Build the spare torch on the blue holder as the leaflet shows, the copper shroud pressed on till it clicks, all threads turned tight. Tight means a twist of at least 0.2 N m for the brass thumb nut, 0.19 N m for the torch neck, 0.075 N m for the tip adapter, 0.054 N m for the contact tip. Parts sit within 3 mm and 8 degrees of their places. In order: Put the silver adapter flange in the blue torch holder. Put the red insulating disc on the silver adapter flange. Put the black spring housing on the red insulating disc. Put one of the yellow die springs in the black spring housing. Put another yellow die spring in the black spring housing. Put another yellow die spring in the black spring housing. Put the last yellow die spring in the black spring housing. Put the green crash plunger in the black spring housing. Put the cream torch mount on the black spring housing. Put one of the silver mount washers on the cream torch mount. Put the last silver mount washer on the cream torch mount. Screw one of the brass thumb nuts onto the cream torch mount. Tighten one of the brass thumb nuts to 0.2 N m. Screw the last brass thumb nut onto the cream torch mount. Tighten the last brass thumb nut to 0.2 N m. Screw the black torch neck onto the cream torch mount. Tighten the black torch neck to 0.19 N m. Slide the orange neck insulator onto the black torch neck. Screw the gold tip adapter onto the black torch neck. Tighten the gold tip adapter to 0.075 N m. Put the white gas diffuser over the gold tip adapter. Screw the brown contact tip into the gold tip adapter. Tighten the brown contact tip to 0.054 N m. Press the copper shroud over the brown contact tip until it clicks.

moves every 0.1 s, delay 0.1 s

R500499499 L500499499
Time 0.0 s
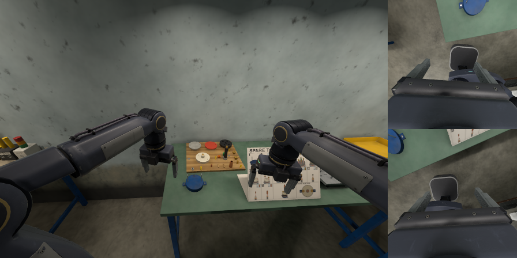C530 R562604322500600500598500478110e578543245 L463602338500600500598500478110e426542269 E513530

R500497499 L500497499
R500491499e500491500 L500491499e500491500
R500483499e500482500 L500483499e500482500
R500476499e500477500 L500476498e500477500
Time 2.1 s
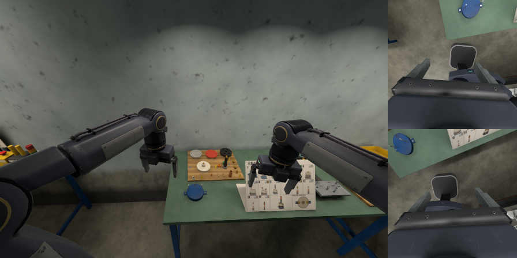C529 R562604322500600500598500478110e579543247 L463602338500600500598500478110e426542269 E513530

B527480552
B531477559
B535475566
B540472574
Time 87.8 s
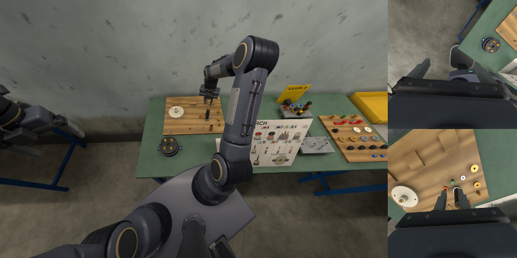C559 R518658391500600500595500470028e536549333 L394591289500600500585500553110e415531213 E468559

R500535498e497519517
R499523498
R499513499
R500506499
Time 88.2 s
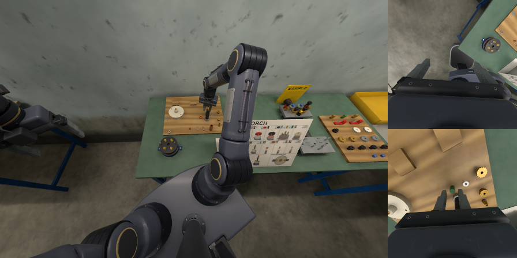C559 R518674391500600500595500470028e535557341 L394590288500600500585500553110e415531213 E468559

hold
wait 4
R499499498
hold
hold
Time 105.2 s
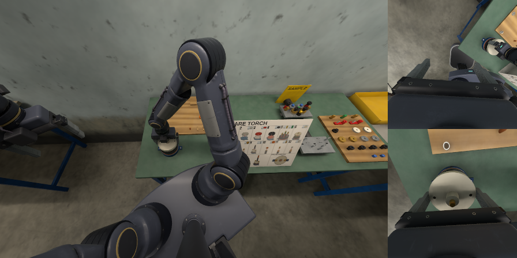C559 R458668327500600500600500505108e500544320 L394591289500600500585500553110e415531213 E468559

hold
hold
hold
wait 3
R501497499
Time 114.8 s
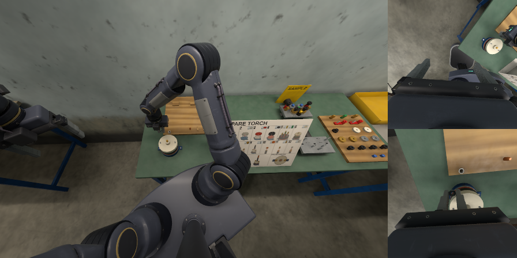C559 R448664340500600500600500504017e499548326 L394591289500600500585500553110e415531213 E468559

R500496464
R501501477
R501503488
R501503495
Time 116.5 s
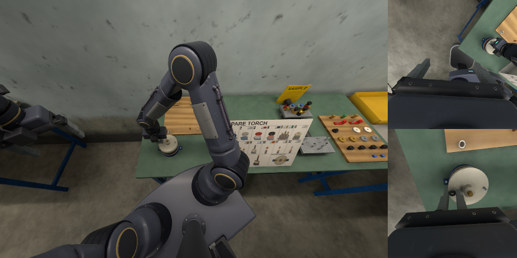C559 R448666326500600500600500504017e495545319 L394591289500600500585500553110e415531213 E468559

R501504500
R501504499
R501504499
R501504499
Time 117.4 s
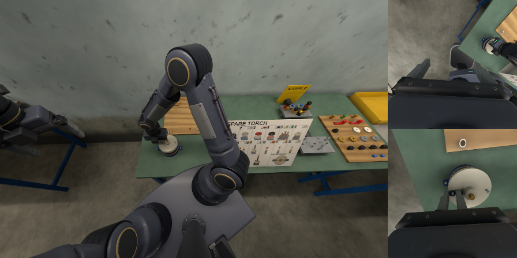C559 R448669326500600500600500504017e493547320 L394591289500600500585500553110e415531213 E468559

hold
hold
hold
R502500500
R502500501
R502500501
hold
hold
R501500500
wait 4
R501500499500500500510
R501500499500500500509
hold
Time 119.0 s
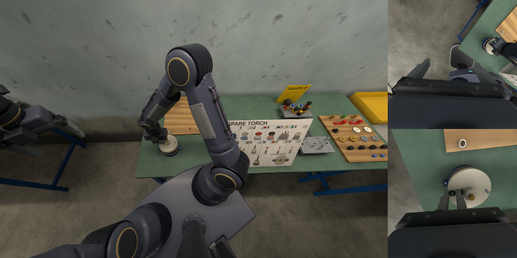C559 R448669326500600500600500504017e493547320 L394591289500600500585500553110e415531213 E468559

hold
hold
hold
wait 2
R500491500
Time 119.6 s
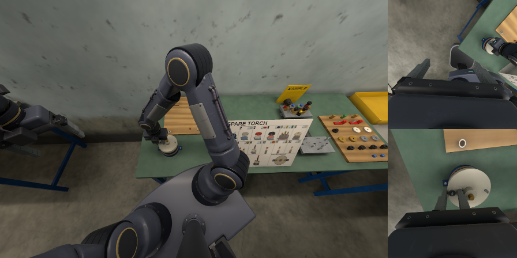C559 R448669326500600500600500504026e493547320 L394591289500600500585500553110e415531213 E468559

R501481500
R505473502
R511471507500501500500
R525472518500504500500
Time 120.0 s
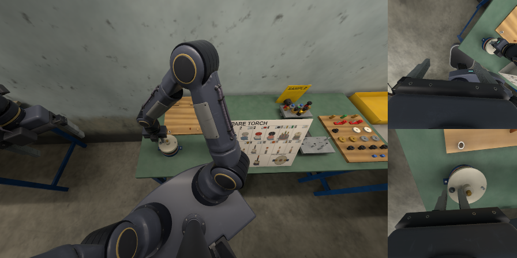C559 R449663326500600500600500504026e498543318 L394591289500600500585500553110e415531213 E468559

R539476529500506500504
R548485536500507500500
R553491539500507500500
R554494540500508500500
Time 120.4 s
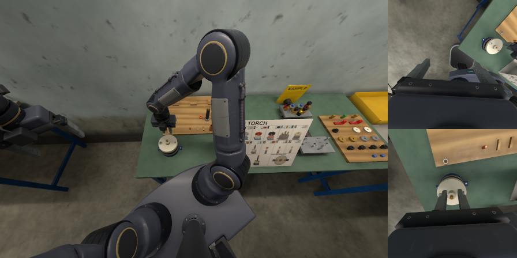C559 R460653336500600500600500498026e514538318 L394591289500600500585500553110e415531213 E468559

R554494540500509500500
R553495539500509499500
R553495540501509499500
R554494541501509500500
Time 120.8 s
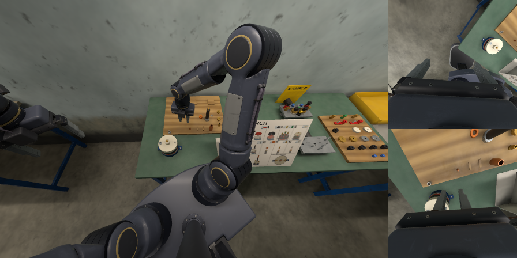C559 R485651355500600499599500484030e528537318 L394590289500600500585500553110e415531213 E468559

R554494540500508500500
R553494540500507499500
R553496539501507499500e516508510
R550501537501506500500
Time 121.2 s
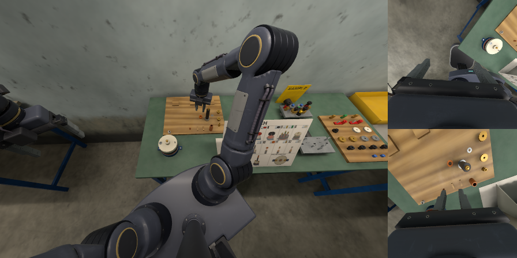C559 R508648372500600499596500472030e536539320 L394590289500600500585500553110e415531213 E468559

R546508534500505500500
R535525526500503500500
R522541516
R510552507
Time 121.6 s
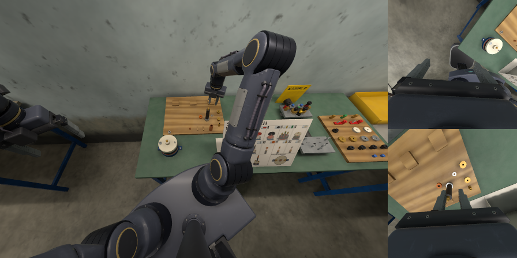C559 R525651386499600499594500465030e540545328 L394591289500600500585500553110e415531213 E468559

R503556501
R500548498
R499535498
R499523499
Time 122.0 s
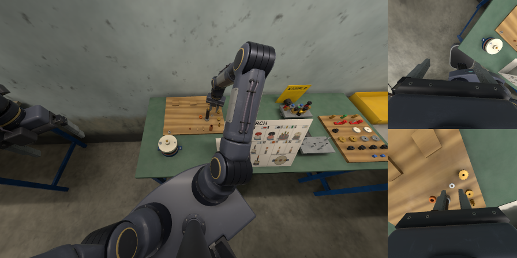C559 R529675388500600499594500465030e539556339 L394591289500600500585500553110e415531213 E468559

R499514499
R500506499
hold
R500499499
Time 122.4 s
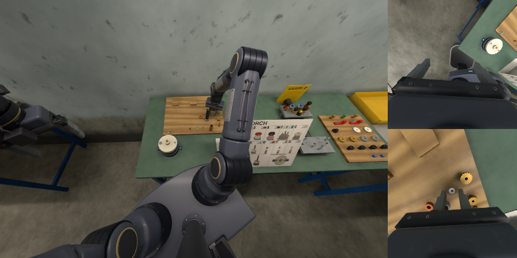C559 R529682388500600500594500465030e538560343 L394591288500600500585500553110e415531213 E468559

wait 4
R499499498
hold
hold
hold
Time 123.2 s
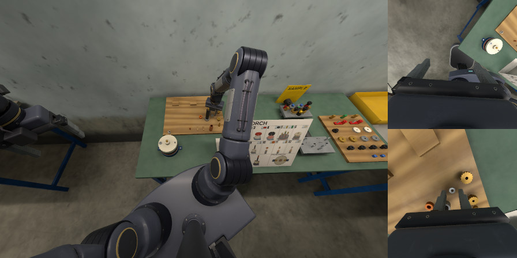C559 R529682388500600500594500465030e538560343 L394591289500600500585500553110e415531213 E468559

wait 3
R500504499
R500509500
R500509500
R500506500
R500503499
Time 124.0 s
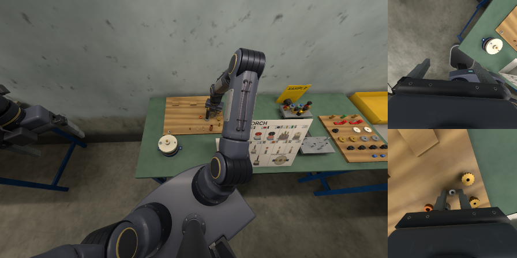C559 R528685388500600500594500465030e537562344 L394591289500600500585500553110e415531213 E468559

hold
hold
R501499499500501500482
hold
hold
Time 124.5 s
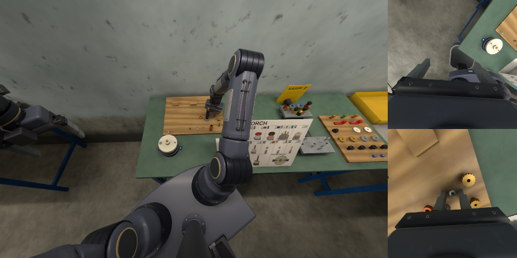C559 R529686388500600500594500465030e537563345 L394591288500600500585500553110e415531213 E468559

hold
hold
hold
hold
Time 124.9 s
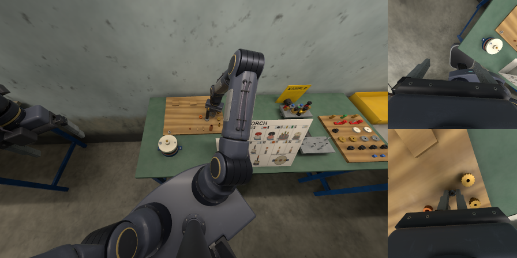C559 R529686388500600500593500464017e537563345 L394591289500600500585500553110e415531213 E468559

hold
R500486499500499500500
R500470499500498500500
R500453499500497500500
R499442498500496500500
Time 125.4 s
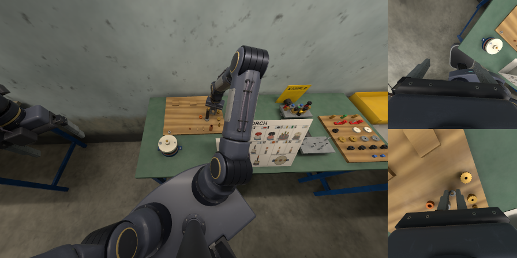C559 R529678388500600500594500466017e538559342 L394591288500600500585500553110e415531213 E468559

R497438496500495500500
R493441492500494500500
R484454483500494500500
R474470473500494500500
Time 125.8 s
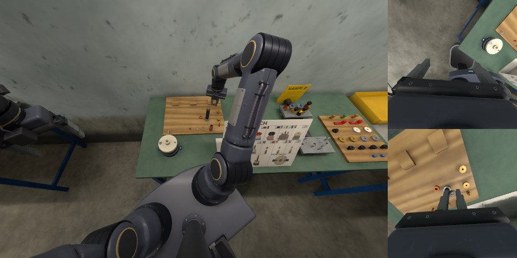C559 R527653386500600501596501474017e540546329 L394591289500600500585500553110e415531213 E468559

R464489462499493499500
R458502456499493500500
R456510454500493500500
R456512453500492500500e491496495
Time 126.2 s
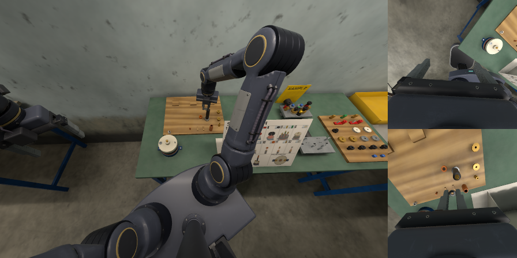C559 R511650370500600500599500483017e538539319 L394591289500600500585500553110e415531213 E468559

R455513453500492500500
R456512454500493501500
R454513452500493501500
R455513452499493500500
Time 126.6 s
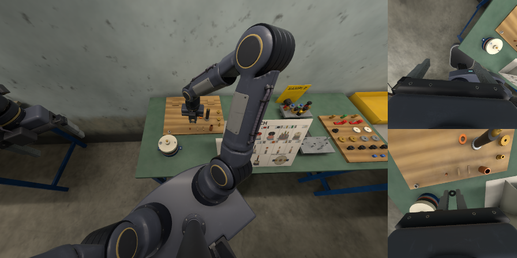C559 R492655351500600501600500494017e532537318 L394590289500600500585500553110e415531213 E468559

R456512454499494500500
R460511458500495501500
R468510466500497501500
R476509474500498501500
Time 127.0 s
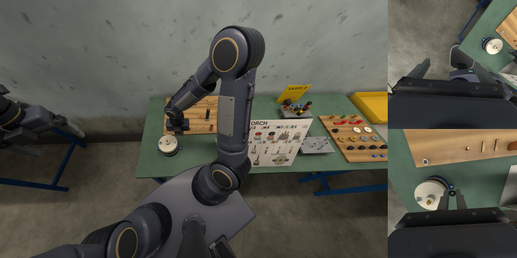C559 R474661333500600500600500503017e519538318 L394591289500600500585500553110e415531213 E468559

R486508484
R494507492
R498504497
hold
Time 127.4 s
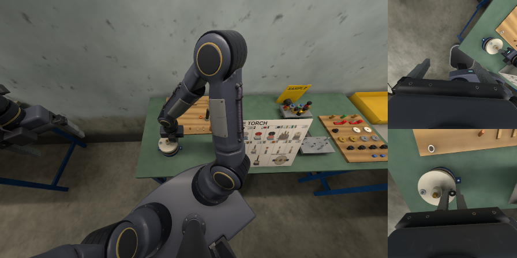C559 R469664327500600500600500504017e510539318 L394591289500600500585500553110e415531213 E468559

hold
hold
hold
hold
R501500500
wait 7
R501501499
R501502499
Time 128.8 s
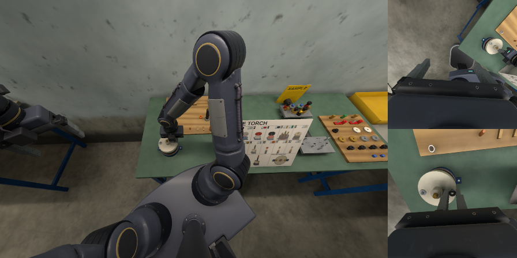C559 R469664327500600500600500504017e510539318 L394591289500600500585500553110e415531213 E468559

R501503499
R501504499
R501505500
R501504500
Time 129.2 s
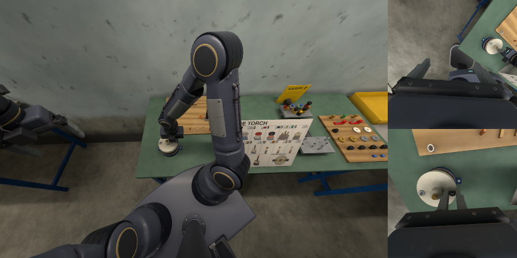C559 R469666327500600500600500504017e509540319 L394591289500600500585500553110e415531213 E468559

R501504500
R501504499
R500504499
R500503499
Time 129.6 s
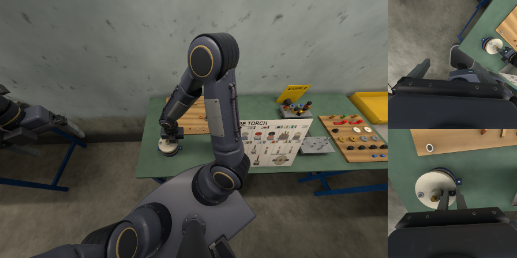C559 R469668327500600500600500504017e507541319 L394591289500600500585500553110e415531213 E468559

R501502500
R501501500
R501501499
hold
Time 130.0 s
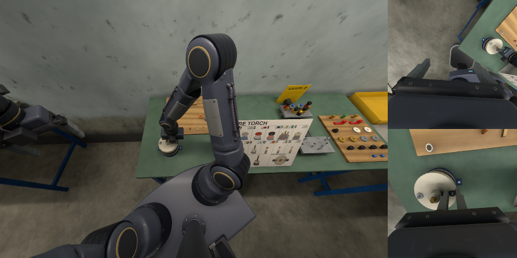C559 R469669327500600500600500504017e506541320 L394591289500600500585500553110e415531213 E468559

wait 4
R500500498
hold
R499500498
hold
hold
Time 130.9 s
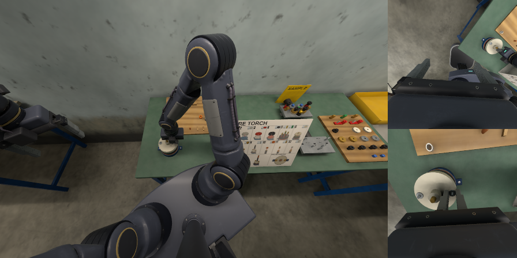C559 R469669327500600500600500504017e505541319 L394591289500600500585500553110e415531213 E468559

R500500499
R501500500
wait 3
R501500499500499500510
R501500499500499500509
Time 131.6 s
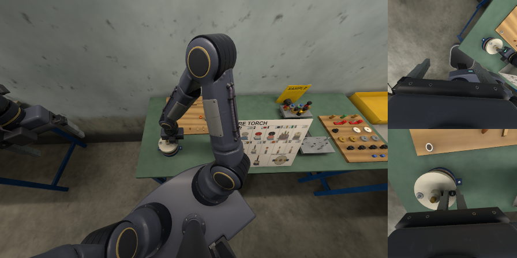C559 R469669327500600500600500504017e506541320 L394591289500600500585500553110e415531213 E468559

R501500500500500500500
hold
hold
R501500499
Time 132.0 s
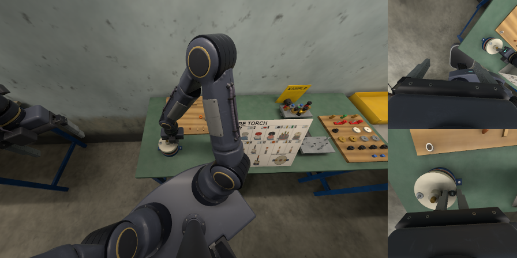C559 R469669327500600500600500504026e506541320 L394591289500600500585500553110e415531213 E468559

hold
hold
R501491499
R502483500
R508482505
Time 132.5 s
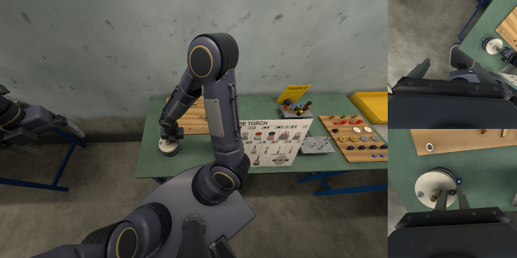C559 R469668327500600500600500504026e507541319 L394591289500600500585500553110e415531213 E468559

R518488512500500500511
R531494522
R543499530
R550503535
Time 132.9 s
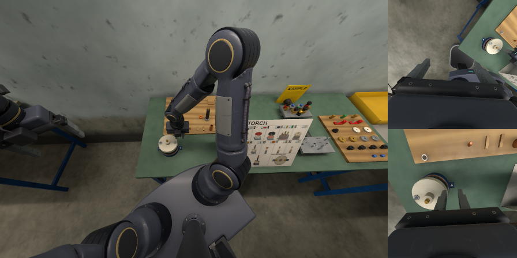C559 R478663334500600500600500504034e517538319 L394591289500600500585500553110e415531213 E468559

R552504536
R553504537
R553504537
R552504537
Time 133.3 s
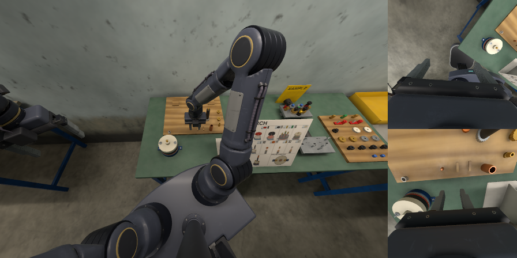C559 R500664350499600500600501504037e531539322 L394590289500600500585500553110e415531213 E468559

R551503536
R553503537e525511509
R553504537e524513511
R549509534e519515513
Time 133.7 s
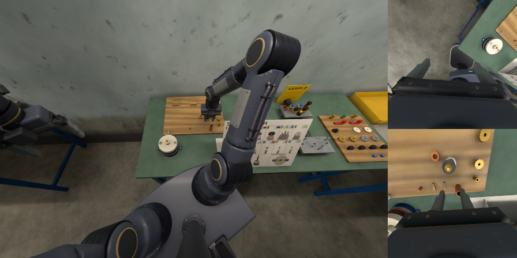C559 R522666365499600499600501504037e542543325 L394591289500600500585500553110e415531213 E468559

R544513531e516518516
R531518521e511518517
R518520512e506517516
R508517505
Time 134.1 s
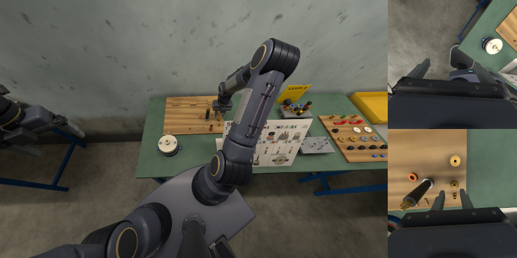C559 R537672376499600499600501504037e549550331 L393591289500600500585500553110e415531213 E468559

R503512502
hold
R499501499
hold
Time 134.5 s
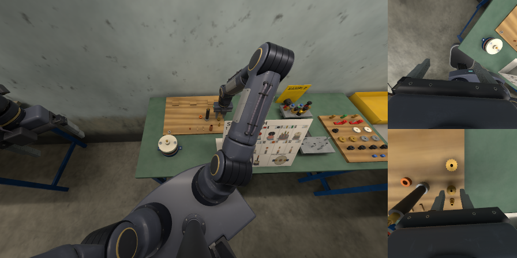C559 R539677378499600500600501504037e549554335 L394590289500600500585500553110e415531213 E468559

hold
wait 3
R500499498
hold
hold
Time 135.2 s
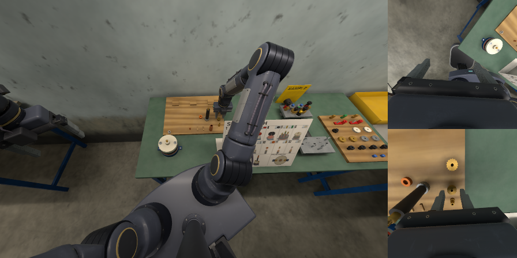C559 R539677378499600500600501504037e549554335 L394590289500600500585500553110e415531213 E468559

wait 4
R499506499
R498512499
R498512500
R500508500
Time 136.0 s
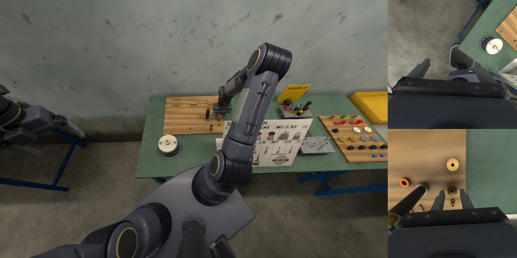C559 R539680378499600500600501504037e549555336 L394590289500600500585500553110e415531213 E468559

hold
R500501498
hold
R500499499500500499476
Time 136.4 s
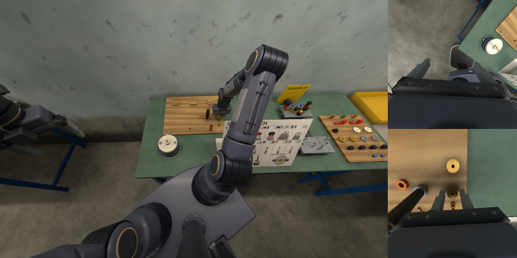C559 R539682378500600500600500504037e549557338 L394590289500600500585500553110e415531213 E468559

R500499499
R500499499500500500500
hold
hold
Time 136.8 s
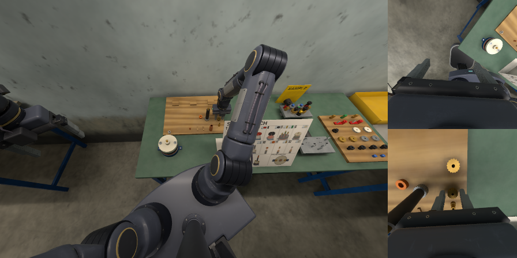C559 R539682378500600500600500504036e548557338 L394590289500600500585500553110e415531213 E468559

hold
hold
hold
R499485498500491500500
R497470497500481500500
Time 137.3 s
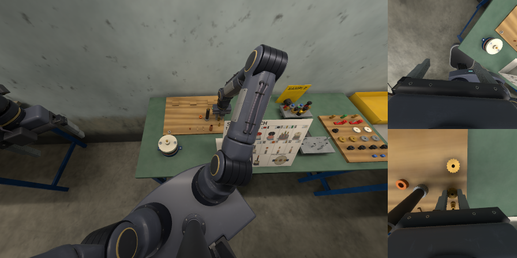C559 R539682378500600500600500504024e548557338 L394590289500600500585500553110e415531213 E468559

R490459492501467500500
R482458486500456500500
R475466480500451500500
R472478478500452500500
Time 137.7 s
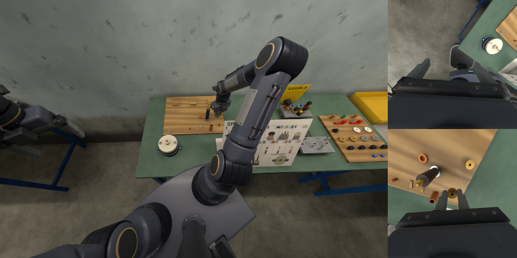C559 R533665374500600500583500555024e551548328 L394590289500600500585500553110e415531213 E468559

R475488480500458500500
R477493482500462500500
R477495482500461500500
R474496481500457500500
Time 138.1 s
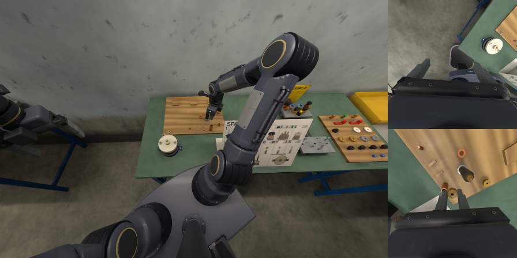C559 R524661367500600500542500591024e551544322 L394591289500600500585500553110e415531213 E468559

R472495480500452500500
R472495480500450500500
R472495480500449500500e501502503
R472496480500449500500
